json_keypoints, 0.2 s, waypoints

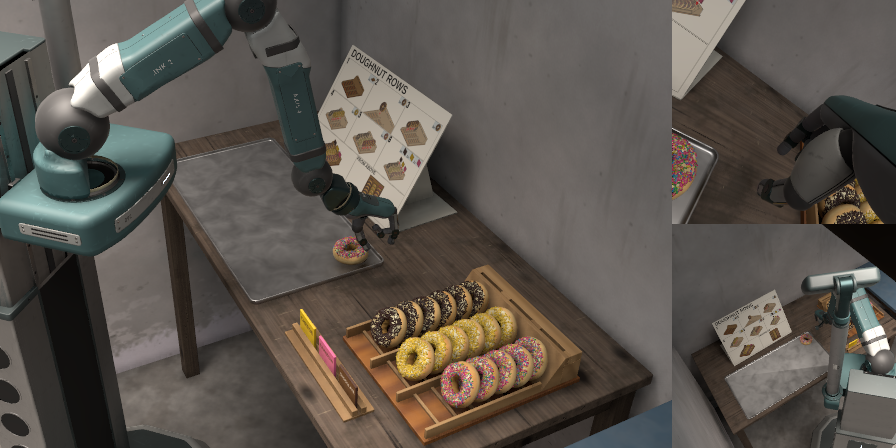R 495 317 884, 10 10 -99, 83 53 14, 21, tips 16 22 124, 15 72 126, 6 43 74. Base. Camera 836 -1047 1903, -25 78 -57, 95 31 1
{"arm": {"points": [483.0, 305.7, 1002.6, 478.5, 306.6, 881.0, 512.4, 328.2, 886.6], "thumb": [15.6, 22.0, 124.2], "index": [15.3, 71.9, 125.8], "middle": [6.5, 43.1, 74.3]}, "base": [0.0, 0.0, 0.000]}

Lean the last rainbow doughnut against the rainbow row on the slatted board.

{"arm": {"points": [460.4, 345.1, 999.8, 458.0, 337.0, 878.4, 488.1, 363.8, 882.8], "thumb": [15.5, 22.1, 124.2], "index": [15.3, 71.7, 125.8], "middle": [6.4, 43.2, 74.6]}, "base": [0.0, 0.0, 0.001]}
